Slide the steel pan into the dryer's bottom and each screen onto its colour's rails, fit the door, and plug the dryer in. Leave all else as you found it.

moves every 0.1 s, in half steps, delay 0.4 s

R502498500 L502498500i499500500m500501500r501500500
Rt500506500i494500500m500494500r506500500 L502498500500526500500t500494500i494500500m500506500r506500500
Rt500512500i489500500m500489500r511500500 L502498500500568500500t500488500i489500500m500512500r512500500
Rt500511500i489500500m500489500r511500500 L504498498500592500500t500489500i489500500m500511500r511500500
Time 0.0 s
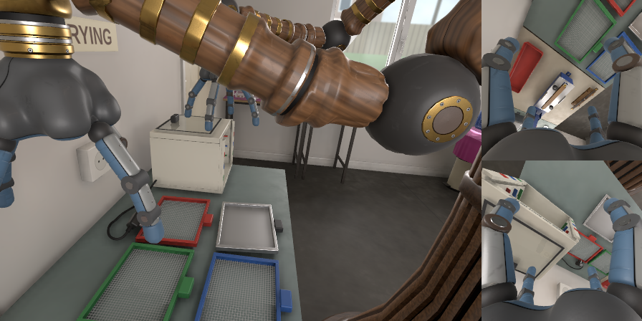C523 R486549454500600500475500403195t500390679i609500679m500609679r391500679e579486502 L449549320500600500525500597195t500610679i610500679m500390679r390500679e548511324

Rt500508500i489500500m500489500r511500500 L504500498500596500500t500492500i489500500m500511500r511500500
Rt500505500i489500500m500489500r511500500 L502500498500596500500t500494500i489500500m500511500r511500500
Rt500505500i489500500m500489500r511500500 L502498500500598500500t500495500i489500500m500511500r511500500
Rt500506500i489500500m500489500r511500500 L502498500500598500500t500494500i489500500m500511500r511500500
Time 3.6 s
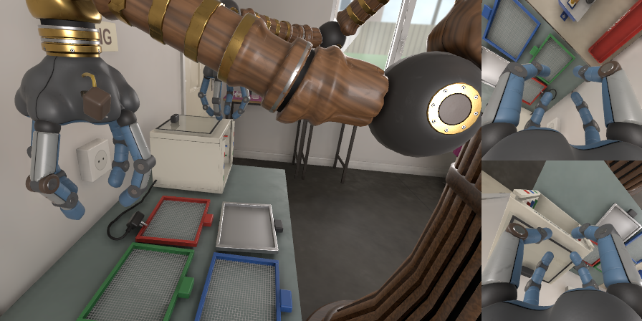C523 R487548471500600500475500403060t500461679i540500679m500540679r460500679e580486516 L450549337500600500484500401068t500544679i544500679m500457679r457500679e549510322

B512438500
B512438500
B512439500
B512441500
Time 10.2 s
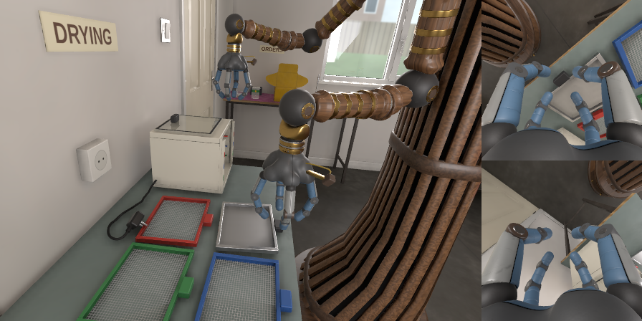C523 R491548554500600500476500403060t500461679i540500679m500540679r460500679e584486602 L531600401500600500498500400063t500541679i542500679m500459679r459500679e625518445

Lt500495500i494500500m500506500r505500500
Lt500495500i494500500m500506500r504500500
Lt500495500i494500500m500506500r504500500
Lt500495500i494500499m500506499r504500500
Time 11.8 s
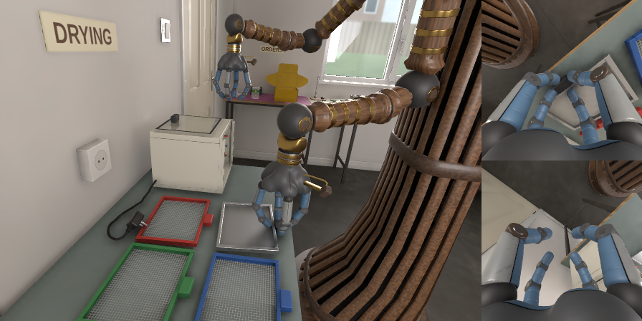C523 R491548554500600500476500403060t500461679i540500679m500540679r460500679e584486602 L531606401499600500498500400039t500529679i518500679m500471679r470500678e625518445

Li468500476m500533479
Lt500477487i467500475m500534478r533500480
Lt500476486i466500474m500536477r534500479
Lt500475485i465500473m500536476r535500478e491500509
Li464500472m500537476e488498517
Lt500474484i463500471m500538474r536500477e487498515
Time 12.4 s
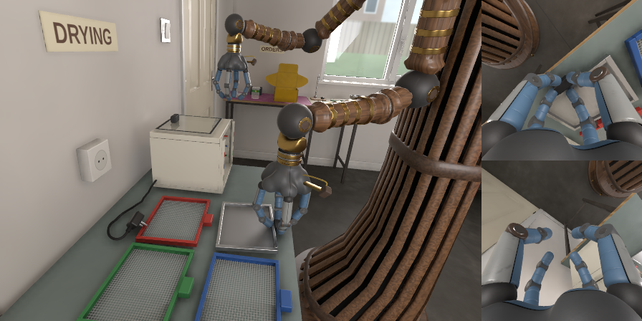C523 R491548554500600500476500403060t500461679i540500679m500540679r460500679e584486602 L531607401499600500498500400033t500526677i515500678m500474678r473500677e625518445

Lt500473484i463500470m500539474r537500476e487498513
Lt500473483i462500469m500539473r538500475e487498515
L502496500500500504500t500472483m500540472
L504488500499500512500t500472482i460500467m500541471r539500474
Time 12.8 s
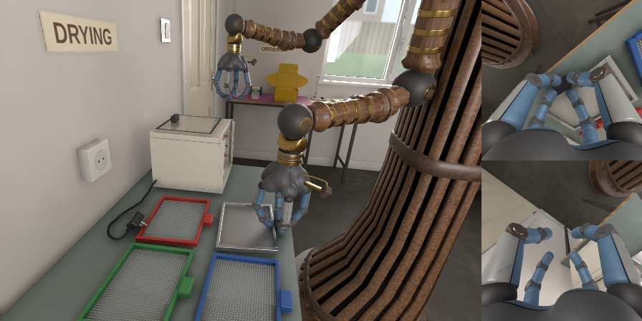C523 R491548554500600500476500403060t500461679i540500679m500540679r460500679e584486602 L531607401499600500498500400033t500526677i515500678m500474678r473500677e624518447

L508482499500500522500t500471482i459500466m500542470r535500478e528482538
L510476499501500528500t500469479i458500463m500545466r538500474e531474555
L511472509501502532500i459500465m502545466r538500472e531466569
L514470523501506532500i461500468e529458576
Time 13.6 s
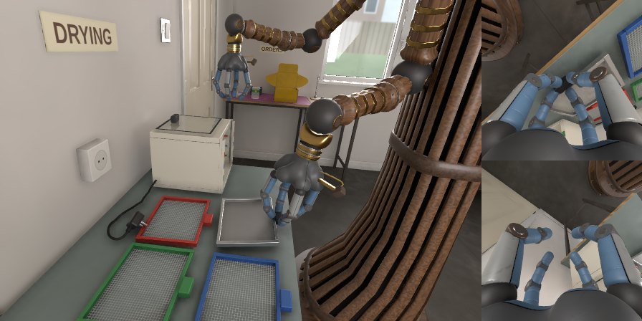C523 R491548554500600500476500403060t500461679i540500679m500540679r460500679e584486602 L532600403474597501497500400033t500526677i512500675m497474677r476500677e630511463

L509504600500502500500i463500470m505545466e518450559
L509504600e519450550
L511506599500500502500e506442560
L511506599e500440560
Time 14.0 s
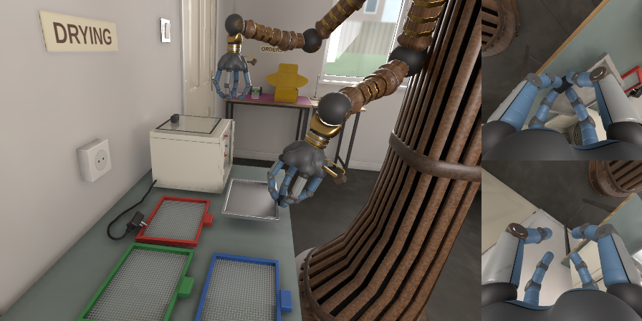C523 R491548555500600500476500403060t500461679i540500679m500540679r460500679e584486602 L536597421467594503490499401033t500526677i512500675m498474677r476500677e634500481

L509506598i463501471m506545466r540500469e505448548
L507504596e517460529
L508502580
L508502560
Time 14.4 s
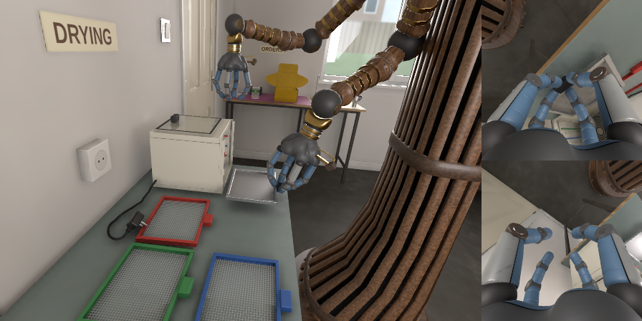C523 R491548555500600500476500403060t500461679i540500679m500540679r460500679e584486602 L538599444467595503489499401033t500526677i513500675m498474677r476500677e637488494

L505502536
L503500512i464500472m506545465
hold
hold
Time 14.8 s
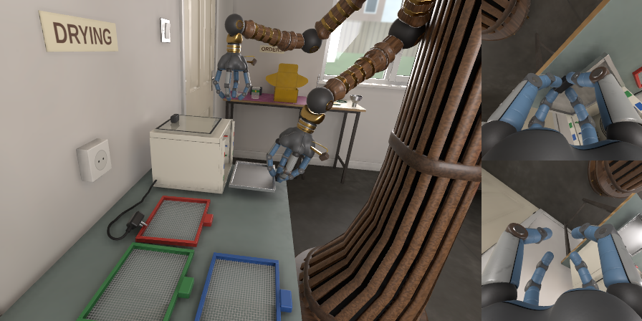C523 R491548555500600500476500403060t500461679i540500679m500540679r460500679e584486602 L539600464467595502489499401033t500526677i513500676m499474677r476500677e640478502

hold
L502498498
L498498498
L488500499502500500500e491514493
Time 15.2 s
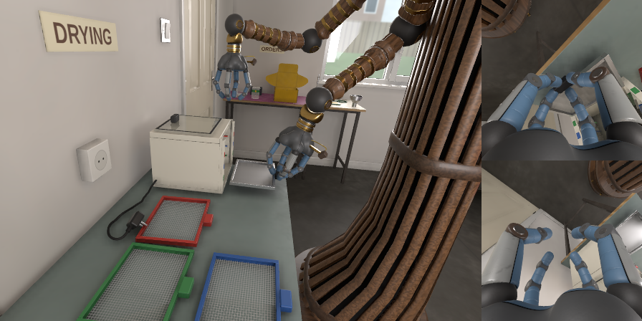C523 R491548555500600500476500403060t500461679i540500679m500540679r460500679e583486602 L540600467467594503489499401033t500526677i513500676m499474677r476500677e640476503

L478500498502500498500t500469479i464501473m507546465e489524485
L470500499e481522488
L466500501500500500500e472516497
L456502504e460516502
L448502503
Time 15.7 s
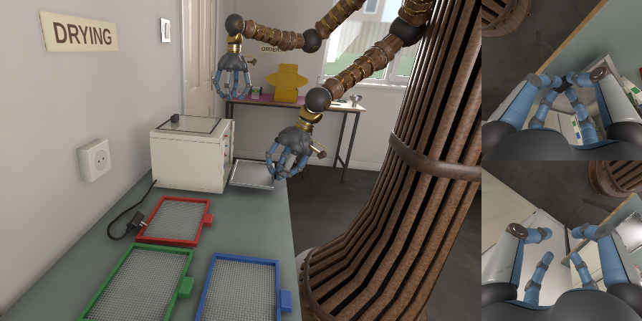C523 R491548555500600500476500403060t500461679i540500679m500540679r460500679e583486602 L538600467468595503489500401033t500526677i513500676m499474677r476500677e640477503

L444502503
L440500504e460530484
L440500504i464500473m507546464r539500468e466536475
L440500504
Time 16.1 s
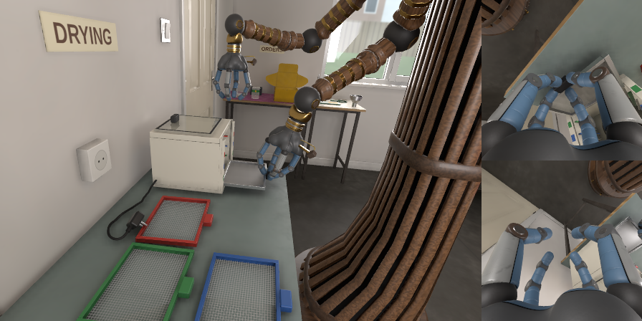C523 R491548555500600500476500403060t500461679i540500679m500540679r460500679e584486602 L530601468469595503489500401033t500526677i513500676m499474677r476500677e634481502

L440500504
L442498503
L450498503t500468479i465500474m507546464e462524481
L460498502e477528472
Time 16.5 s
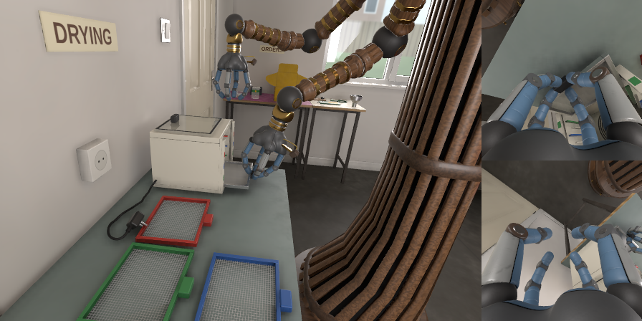C523 R491548555500600500476500403060t500461679i540500679m500540679r460500679e584486602 L517602469470595503489499401033t500526677i513500676m499474677r476500677e625487499

L480498500e490520479
Le497508492
hold
L502498498
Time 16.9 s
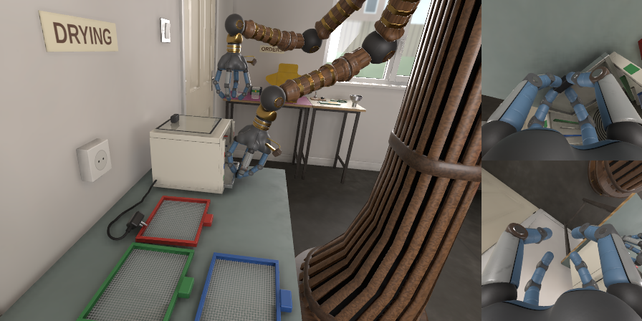C523 R491548555500600500476500403060t500461679i540500679m500540679r460500679e584486602 L504602470470595503489500401033t500526677i513500676m500474677r477500677e616492496

Lt500492493i491500493m504521486r512500490
Lt500514498i508500500m500491499r491500499
Lt500511496i509500500m500480506
Lt500513497i509498500m499480507r491499499
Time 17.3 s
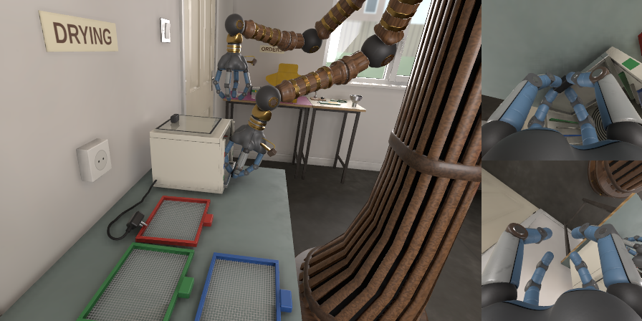C523 R491548554500600500476500403060t500461679i540500679m500540679r460500679e584486602 L501602471469595503489500401033t500526677i513500676m500474677r477500677e615494493

L502500498500500498500t500506502i509499500m500480505r489500501
L502500498t500501505i509500500m500479504r490500503
Li512500502m500479503r493500504
Li514500503m500479501r498500502
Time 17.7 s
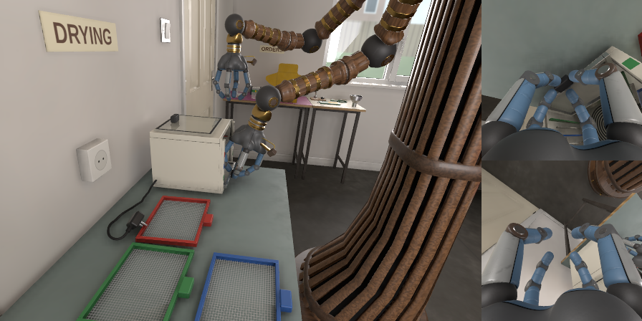C523 R491548555500600500476500403060t500461679i540500679m500540679r460500679e584486602 L501602471469595503489500401049t500535674i518500675m500467678r472500675e615494493

Li510500503m500478500r500500501
Lt500500501m500478499
Lm500478498
Lm500479496
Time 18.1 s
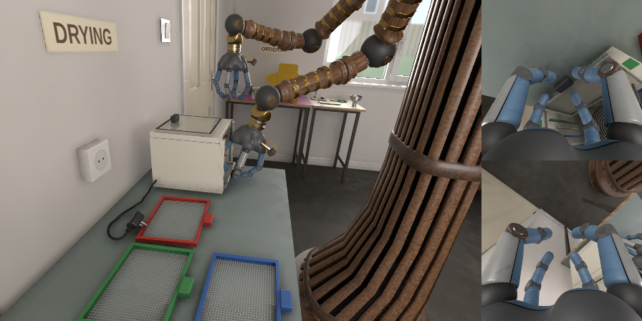C523 R491548555500600500476500403060t500461679i540500679m500540679r460500679e584486602 L501602471470595503489499401081t500540678i530500676m500440685r460500678e615494493

Lm500479494
L502494498m500479493
L506474495502498500500m500479492
L511460489502492498500m500480491
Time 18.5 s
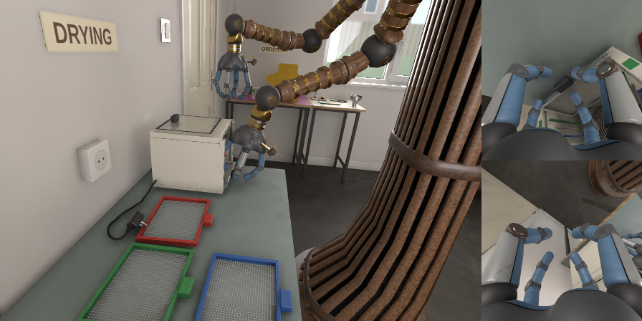C523 R491548555500600500476500403060t500461679i540500679m500540679r460500679e584486602 L501602471470595503489499401107t500540679i539500678m500413685r460500679e615494493

L526474475501482494500m500481490e502484516
L537492466501474490500m500484490e504496504
L543500462501470486500m500486490e499496506
L544502458501468486500m500490492e496500502
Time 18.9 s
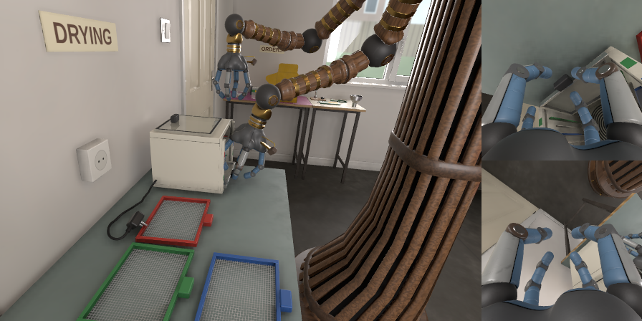C523 R491548555500600500476500403060t500461679i540500679m500540679r460500679e584486602 L501600471470595503490500401133t500540679i539500679m500387677r460499679e616493494

L544504458501468486500e498502496
L544502458501468486500e492500501
L544502460503468486500e495506494
L544502460501468486500e493506495
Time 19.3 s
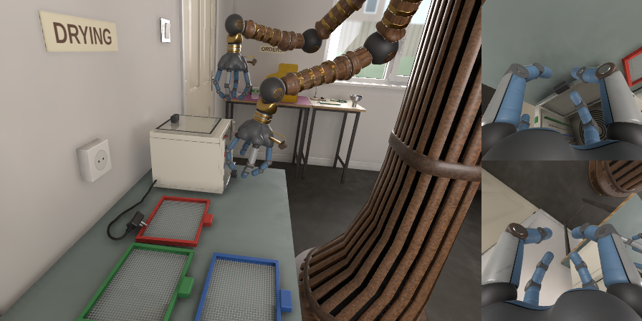C523 R491548555500600500476500403060t500461679i540500679m500540679r460500679e584486602 L509597464476597499508501400154t500540679i539500679m500366665r460500679e617491496

L542502458501468486500e491506495
L544504460503468486500e495512486
L544504458503470486500e489510493
L535508463501472488500e489516487
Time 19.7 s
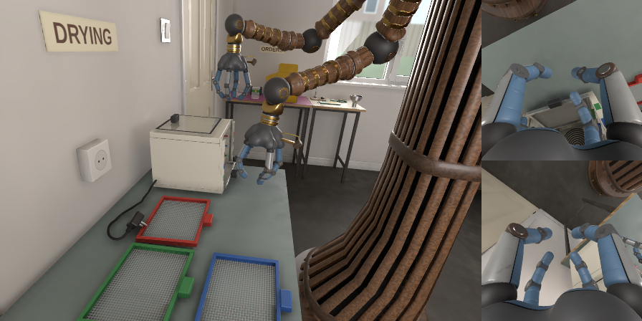C523 R491548555500600500476500403060t500461679i540500679m500540679r460500679e584486602 L519597455487599496533500406159t500540679i539500679m500361661r460500679e618492496

L508528475501480492500e485530467
L477540488501490494500e472536458
L452526499e471544448
L440508504500500500500e471542448
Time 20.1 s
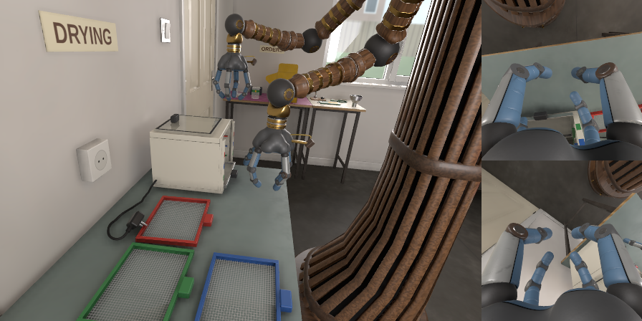C523 R491548555500600500476500403060t500461679i540500679m500540679r460500679e584486602 L528598446498600495555497416159t500540679i539500679m500361661r460500679e617493494

L444498503m499498498e475534452
L456498502m499496498e481532452
L468498501m499494497e486526457
L478498500m499494496e487518469
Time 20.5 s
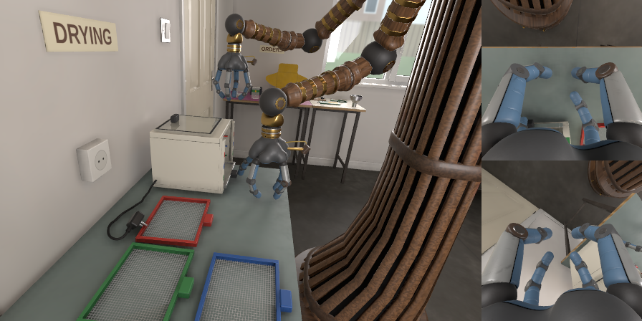C523 R491548555500600500476500403060t500461679i540500679m500540679r460500679e584486602 L525604443504600495563494422159t500540679i539500679m500362661r460500679e613501485

L488500499m499498498e493510485
L498500498m499503501
Lm498504502
Lm499506503
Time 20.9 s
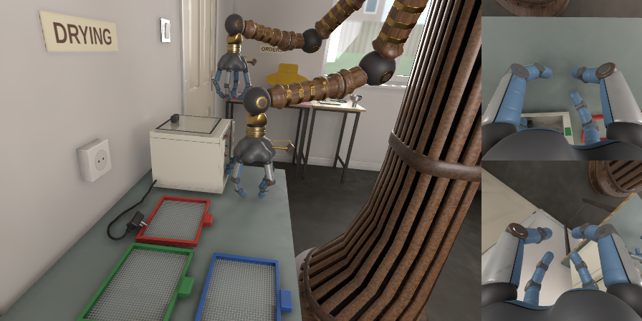C523 R491548555500600500476500403060t500461679i540500679m500540679r460500679e584486602 L514604444504600495563493422162t500540679i539500679m500358660r460500679e609508475

L503498494t500504500i504500500m501533518r496500500
L516492474m501537517
L530486451m501536512
L535484424500506500500e512508483
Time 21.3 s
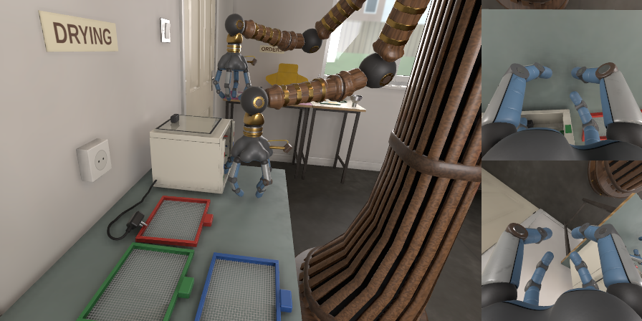C523 R491548555500600500476500403060t500461679i540500679m500540679r460500679e584486602 L513604444504600495562494422160t500540679i539500679m499360661r460500679e608509474

L529482407500514500500m500516502e505514469
L522486395500520498500m500514501e498522454
L514488390502524498500m500513500e491528445
L510488391502524500500m500512500e488528441
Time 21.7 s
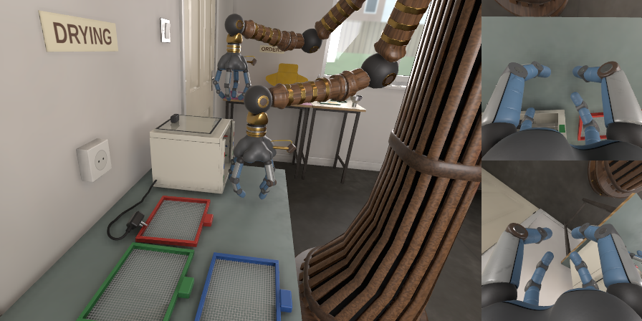C523 R491548555500600500476500403060t500461679i540500679m500540679r460500679e584486602 L516603439503600496563495422129t500543679i543500679m500395677r456500679e611509473

L512488392502524500500m500512500e488526441
L514488392502524500500m500513500e486522439
L512488392500524500500m500512500e484522437
L512488392500524500500m500512500e482520435
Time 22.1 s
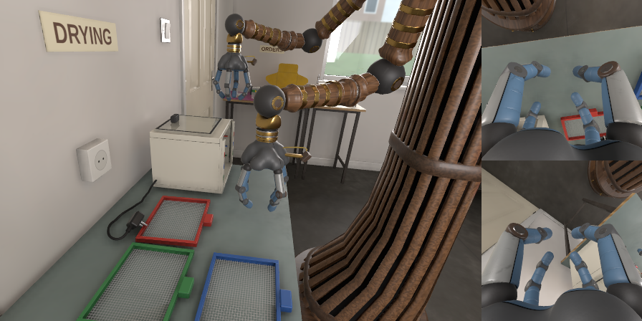C523 R491548555500600500476500403060t500461679i540500679m500540679r460500679e584486602 L520599417502600496551496414109t500544679i543500679m500415679r456499679e611513464

L512488392502522500500m500512500e480518434
L512488392502522500500m500512500e479516430
L512488392502524500500m500512500e481514427
L512488392502524502500m500512500e479512428
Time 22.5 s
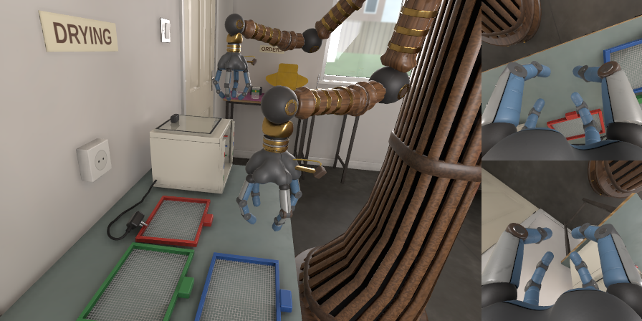C523 R491548555500600500476500403060t500461679i540500679m500540679r460500679e584486602 L522597393501600497533497406095t500544679i543500679m500430679r456499679e609518452

L512488394502524502500m500512500
L512488396500524500500t500498499i497500499m500501499r504501499
L509496407500522500500t500500499i501500500m500505500r500501500
L508516437500518502500t500501500
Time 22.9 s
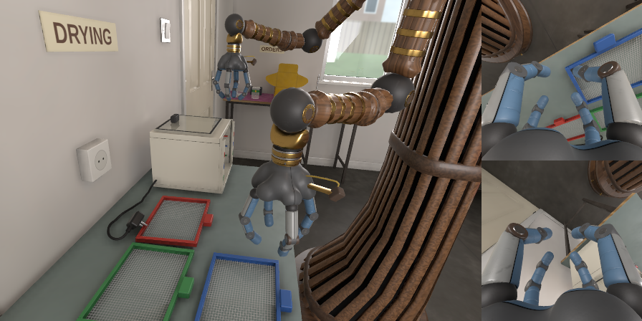C523 R491548554500600500476500403060t500461679i540500679m500540679r460500679e584486602 L524594369501600498515498401080t500544679i543500679m500444679r456499679e604522436

L505528467500514502500
L503520490500508500500
hold
hold
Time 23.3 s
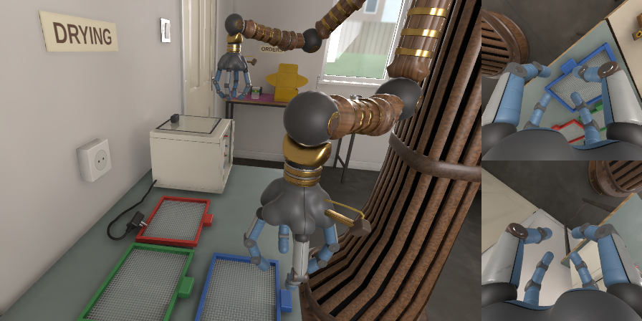C523 R491548554500600500476500403060t500461679i540500679m500540679r460500679e584486602 L526593347500600500497500400071t500543678i542500678m500452678r458500678e600523420

hold
hold
L502502500
L502518500498500502500t500495500i496500500m500505500r504500500
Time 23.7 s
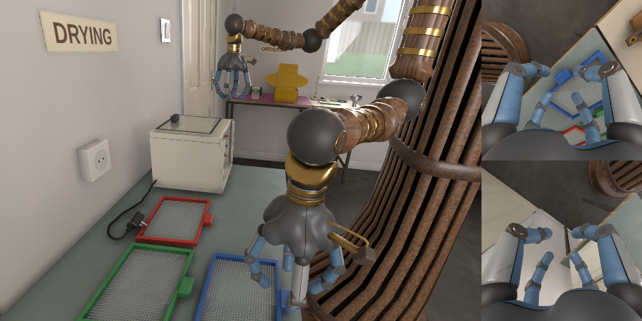C523 R491548554500600500476500403060t500461679i540500679m500540679r460500679e584486602 L527597342500600501490501401069t500544679i544500678m500456679r456500679e599523416

L502536502
L502542502t500495500i496500500m500505500r504500500
L502536500t500495500i496500500m500505500r504500500
L502520500t500495500i496500500m500505500r504500500
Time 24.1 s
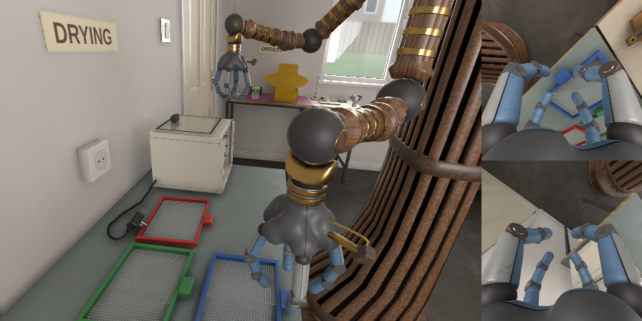C523 R491548554500600500476500403060t500461679i540500679m500540679r460500679e584486602 L527597342500600500490500401069t500544679i544500678m500456679r456500679e599523417

Lt500495500i496500500m500505500r504500500
Lt500495500i496500500m500505500r504500500
Lt500495500i496500500m500505500r504500500
Lt500495500i496500500m500505500r504500500
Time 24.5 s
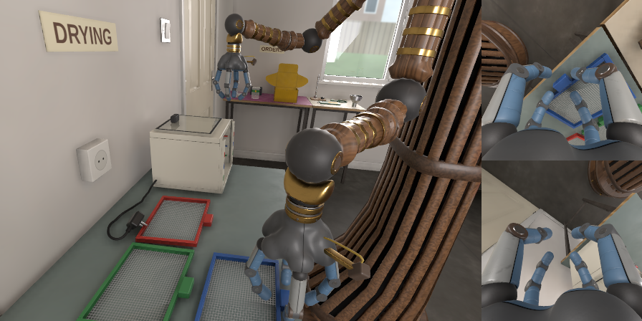C523 R491548554500600500476500403060t500461679i540500679m500540679r460500679e584486602 L527606342499600500490500401056t500538679i539500679m500462679r461500679e599523417

Lt500495500i496500500m500505500r504500500
Lt500495500i496500500m500505500r504500501
Lt500500499i496500500m500502500r504500501
Lt500501499i495500500m500500499r504500500
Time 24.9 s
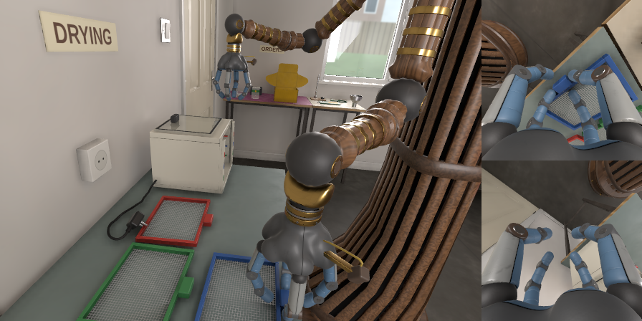C523 R491548554500600500476500403060t500461679i540500679m500540679r460500679e584486602 L527606342499600499490499401044t500531679i535500679m500468679r466500678e599523417

Li495500500r502500500
Li495500500r499500500
Li495500500
Li495500500
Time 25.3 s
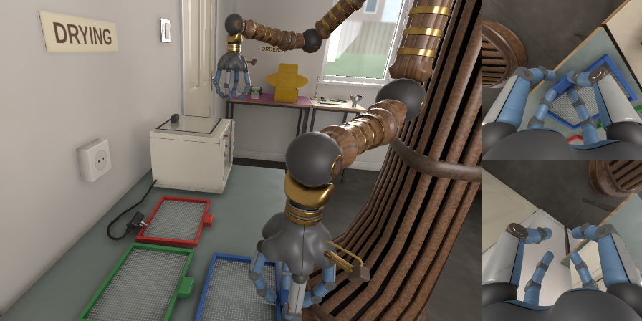C523 R491548554500600500476500403060t500461679i540500679m500540679r460500679e584486602 L527606342499600499490499401037t500528679i530500679m500471680r471500679e599523417

Li495500500
Li495500500
Li495500500
Li494500499
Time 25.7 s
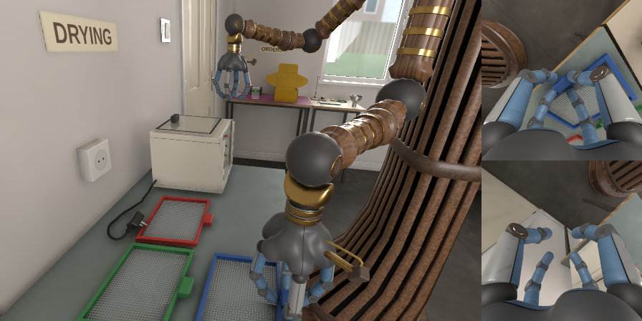C523 R491548554500600500476500403060t500461679i540500679m500540679r460500679e584486602 L527606342499600499490499401039t500529679i524500679m500470679r472500678e600523417

Lt500488495i482500490m500518492r517500492
Lt500476487i466500475m500535479r535500479
Lt500472483i461500468m500540473r541500472
L502498500t500473483i461500468m500540473
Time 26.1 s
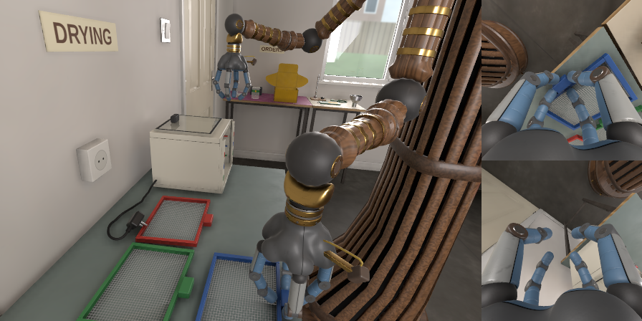C523 R491548554500600500476500403060t500461679i540500679m500540679r460500679e584486602 L527606342499600499490499401039t500529679i519500679m500470679r472500678e599523417

L504488500501500508500t500472482m500540472
L506480499502500518500i460500467m500541471r540500472
L508472501503500528500t500470480i458500464m500543468
L509466507503500532500t500469479i458500464m501544467r539499472e522498544
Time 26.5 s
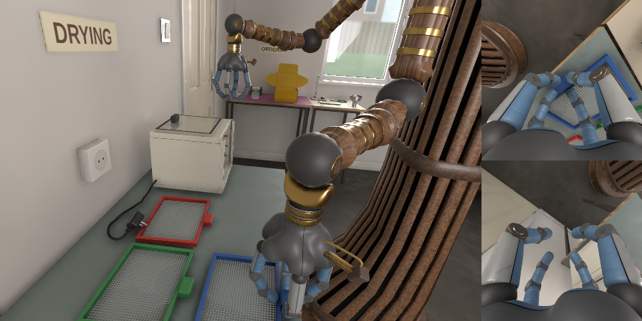C523 R491548554500600500476500403060t500461679i540500679m500540679r460500679e584486602 L527606342499600499490499401033t500526678i516500678m500473678r474500677e600523417

L512468539502500526500i460501466m503544466r540499470e532496561
L513474577502500518500i461501468m504544467
L513480599
L514484607
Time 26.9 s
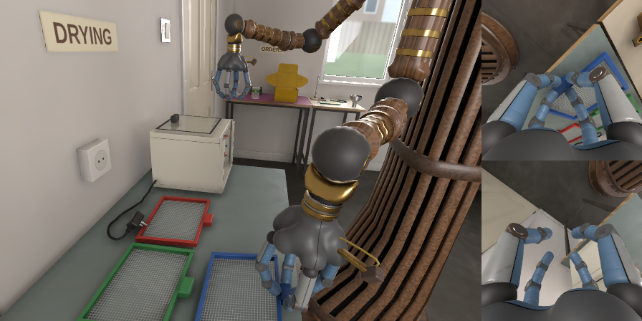C523 R491548554500600500476500403060t500461679i540500679m500540679r460500679e584486602 L527602342483598501490499401033t500526677i514499676m498473677r477501677e602523423

L512488609i462501469m505544467r540498469e533476589
L512488607e530472588
L512488605e534468583
L512490607m506545466e538464579
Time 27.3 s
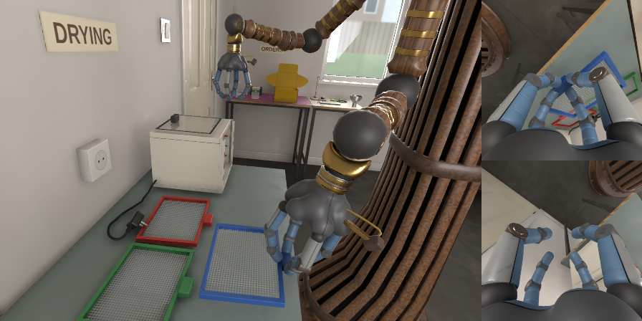C523 R491548554500600500476500403060t500461679i540500679m500540679r460500679e584486602 L529596360472596502490499401033t500526677i514499676m497473677r477501677e609521440

L512490607e537460577
L512488605500502502500e537456573
L512486605e539454569
L512486605e536450567
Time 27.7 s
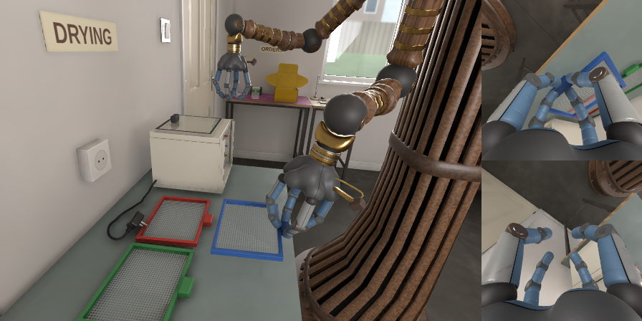C523 R491548554500600500476500403060t500461679i540500679m500540679r460500679e584486602 L532594384472596502490499400033t500526677i514499676m498473677r477501677e617515459

L510486606i462502470m506545466e534448563
L510486606e534444559
L510484606e532442557
L510482606e529440553
